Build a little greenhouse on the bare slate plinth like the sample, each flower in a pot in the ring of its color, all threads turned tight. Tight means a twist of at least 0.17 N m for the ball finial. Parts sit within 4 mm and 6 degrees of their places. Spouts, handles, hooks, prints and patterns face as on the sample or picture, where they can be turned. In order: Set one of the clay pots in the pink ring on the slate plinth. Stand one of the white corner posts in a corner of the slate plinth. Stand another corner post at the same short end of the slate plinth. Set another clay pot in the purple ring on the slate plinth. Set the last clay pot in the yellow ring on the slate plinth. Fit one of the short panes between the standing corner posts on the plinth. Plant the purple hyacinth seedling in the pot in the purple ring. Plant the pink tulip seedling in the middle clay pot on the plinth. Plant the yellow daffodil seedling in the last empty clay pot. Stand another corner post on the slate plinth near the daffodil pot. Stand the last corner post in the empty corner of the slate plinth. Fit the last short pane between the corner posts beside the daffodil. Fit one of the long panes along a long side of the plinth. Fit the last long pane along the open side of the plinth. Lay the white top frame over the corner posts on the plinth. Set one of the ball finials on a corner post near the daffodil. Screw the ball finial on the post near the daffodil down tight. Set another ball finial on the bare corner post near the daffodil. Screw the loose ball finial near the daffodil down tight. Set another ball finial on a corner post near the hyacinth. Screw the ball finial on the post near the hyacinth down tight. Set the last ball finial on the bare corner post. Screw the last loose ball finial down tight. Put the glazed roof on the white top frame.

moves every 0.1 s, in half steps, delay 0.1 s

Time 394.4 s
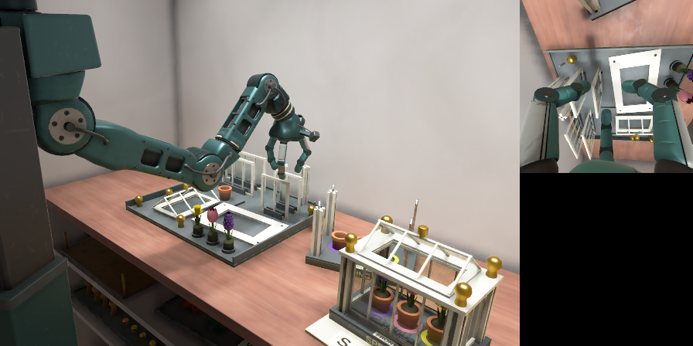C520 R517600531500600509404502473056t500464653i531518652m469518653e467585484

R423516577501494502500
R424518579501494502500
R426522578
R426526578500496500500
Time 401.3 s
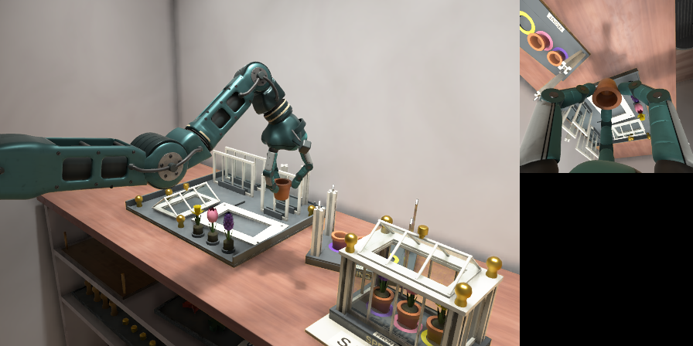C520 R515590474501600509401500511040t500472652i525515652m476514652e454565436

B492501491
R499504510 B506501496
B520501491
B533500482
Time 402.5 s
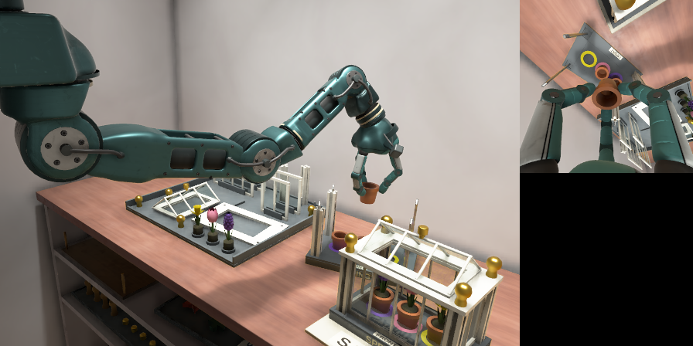C520 R568591477502600508404500529040t500472652i525514652m476514652e497565446

B535499483
R493494500 B523499489
hold
hold
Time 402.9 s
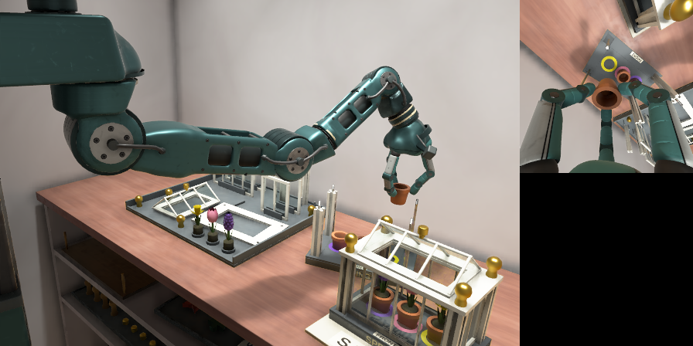C520 R583591478503600508406500534040t500472652i525514652m476514652e513564450

hold
hold
hold
hold
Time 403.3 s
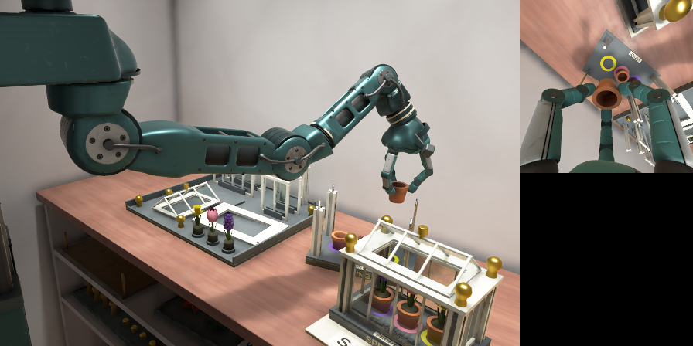C520 R581590477503600508406500534040t500472652i525514652m476514652e513564450

hold
Ri490493495m511494495
Ri490493495
Ri490493495
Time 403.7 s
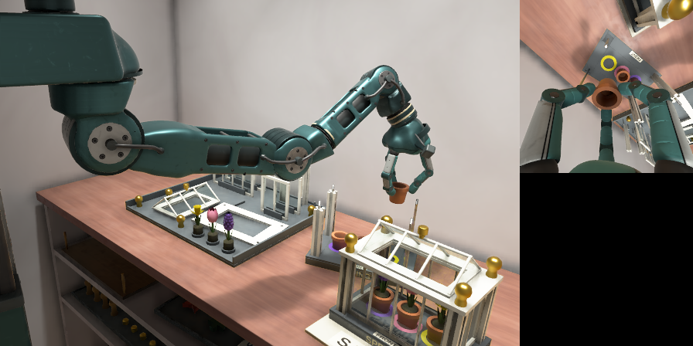C520 R581591478503600508406500533040t500472652i525514652m476514652e513565450

Ri490493496 B500500500
R500508500500498500500i490493496
R500518500500494500500i490493496
R498536501500488500500i490493496
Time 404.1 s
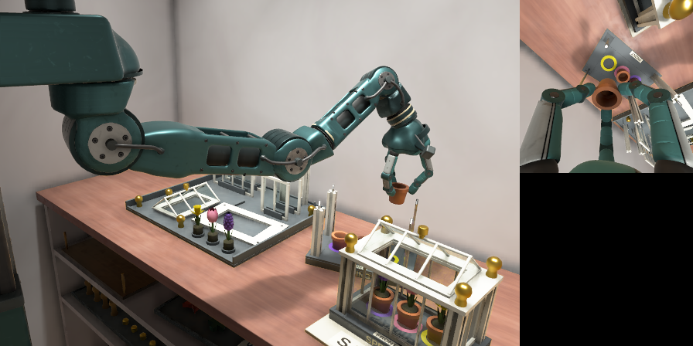C520 R581592478503600508405500532040t500472652i525514652m476514652e513565450

R499554503500482500500i490493496
R499576505500474500500i490493496
R500592507500468500500i490493496
R499596505500468500500i490493496
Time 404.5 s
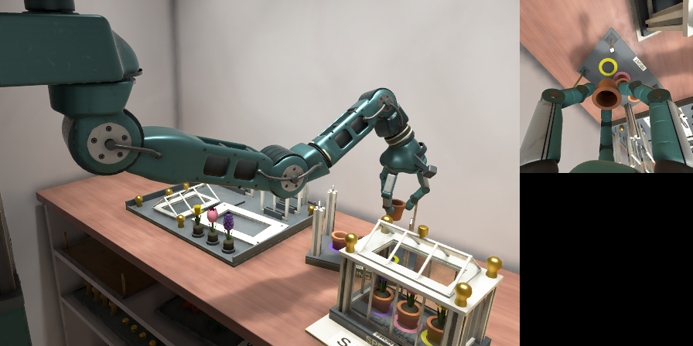C520 R581604479501600508402500518040t500472652i525514652m476514652e511573448

R499586503500472500500i490493496
R499574503500476500500i490493496
R499560503502480499500i491493496
R499542503502484499500i491493496
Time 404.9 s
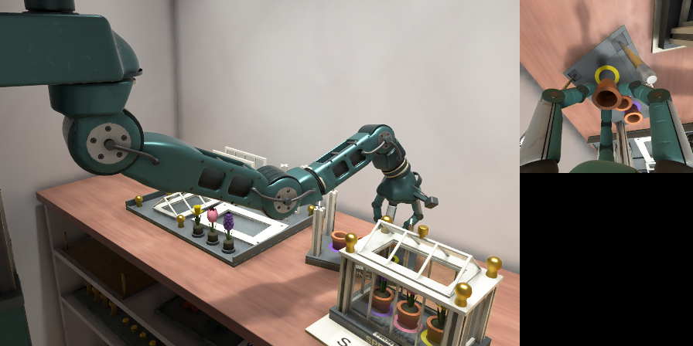C520 R581622480499600508400500498040t500472652i525514652m476514652e508583445

R499528503500490500500i491493496
R499514503i491492496
Ri491492496m510494496
R500500500i491492496
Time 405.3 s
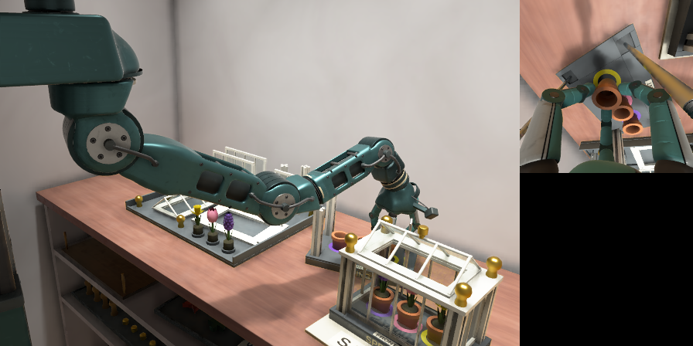C520 R581627480499600508400500492040t500472652i525514652m476514652e507585444

Ri491492496
Ri491492496
Ri491492496
Ri491492496
Ri491492497
Ri491492497
R500504500501498497500i491492496
R500514500500498496500i490492496
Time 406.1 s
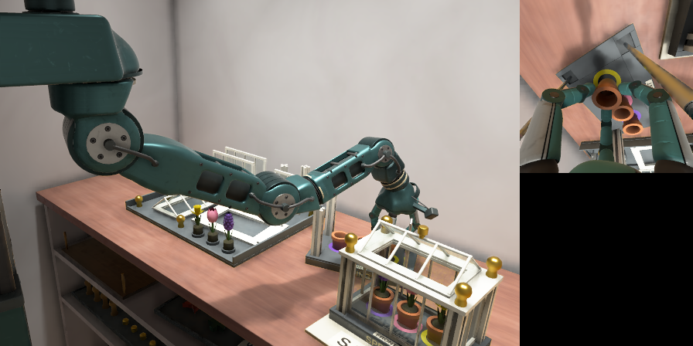C520 R581627480499600508400500492040t500472652i525515652m476514652e507585444

R500520500i490492496
R500518500i491492496
R502510499i491492496
R502504499i491492496
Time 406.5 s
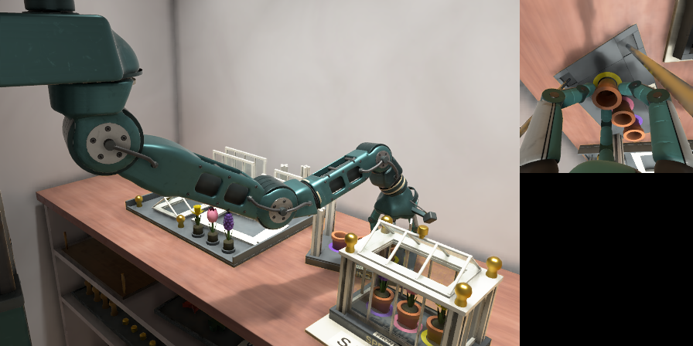C520 R581631480501600508400502491040t500472652i525515652m476514652e506588444

R500500500i491492496
Ri491492496
Ri491492496
Ri491492496
Ri491492496
Ri491492496
Ri491492496
Rt500504499i496496499m505497499
Rt500499500i500500501m500500501
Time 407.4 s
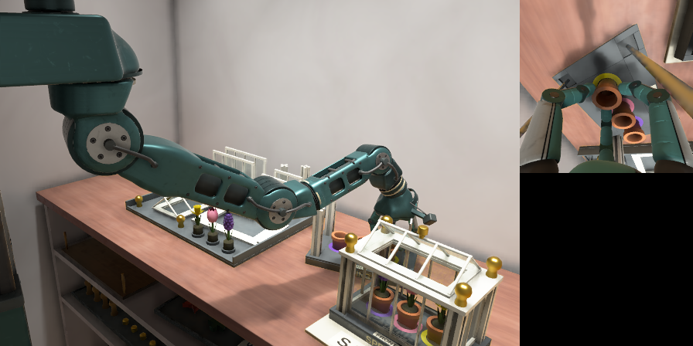C520 R581631480501600508400502491040t500472652i525515652m476514652e506588444

Ri501501500m499500500
Rt500498500i501501500m499501500
Rt500498500i502501499m498501499
Rt500497500i503502500m497502500
